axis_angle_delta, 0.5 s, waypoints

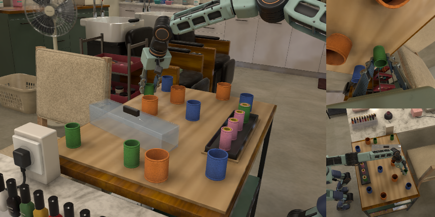R 791 -152 57, 35 -30 -89, 65 76 -1, 39. Base. Camera 231 885 443, 40 -84 -37, -90 -44 4

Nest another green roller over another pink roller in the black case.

position: -0.6 0.1 2.7; rotation: 0.01 -0.02 -1.00 0.5; gripper: 3.0
